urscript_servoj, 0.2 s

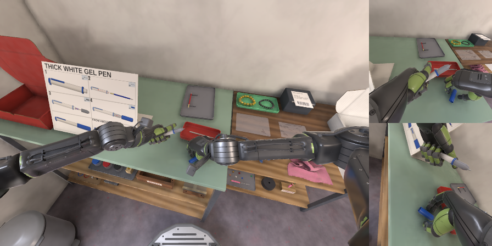R joints 69 38 -99 122 29 -64 65, 399 -48 15, 3 -4 -100, 84 55 1, 28, tips 15 25 124, 24 68 125, 6 69 125, -10 41 66, -21 39 59. L joints 51 51 -71 121 49 -47 81, 417 50 76, -17 -62 -76, -98 11 14, 0, tips 54 -100 78, 23 -46 56, 6 -44 53, -12 -42 47, -29 -42 44. Torso joints 405. Base. Head 0 49. Camera 100 0 571, 66 0 -76, 0 -100 0
servoj([1.2037, 0.6609, -1.7318, 2.1350, 0.4980, -1.1125, 1.1312]) # right
rq_move(181) # right
set_thumb([0.015, 0.025, 0.124]) # right
set_index([0.024, 0.068, 0.125]) # right
set_middle([0.006, 0.069, 0.125]) # right
set_ring([-0.010, 0.041, 0.066]) # right
set_little([-0.021, 0.039, 0.059]) # right
servoj([0.8879, 0.8903, -1.2421, 2.1146, 0.8492, -0.8188, 1.4210]) # left
rq_move(255) # left
set_thumb([0.054, -0.100, 0.078]) # left
set_index([0.023, -0.046, 0.056]) # left
set_middle([0.006, -0.044, 0.053]) # left
set_ring([-0.012, -0.042, 0.047]) # left
set_little([-0.029, -0.042, 0.044]) # left
set_torso([0.405])
set_base([0.000, 0.000, 0.0000])
set_head([-0.0009, 0.8541])

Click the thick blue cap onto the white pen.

servoj([1.2023, 0.6614, -1.7334, 2.1344, 0.4981, -1.1129, 1.1307]) # right
rq_move(194) # right
set_thumb([0.015, 0.028, 0.124]) # right
set_index([0.023, 0.063, 0.125]) # right
set_middle([0.007, 0.065, 0.125]) # right
set_ring([-0.010, 0.040, 0.065]) # right
set_little([-0.021, 0.040, 0.059]) # right
set_index([0.023, -0.047, 0.055]) # left
set_middle([0.005, -0.046, 0.052]) # left
set_ring([-0.012, -0.043, 0.046]) # left
set_little([-0.029, -0.043, 0.043]) # left
set_base([0.000, 0.000, -0.0004])
set_head([-0.0018, 0.8528])
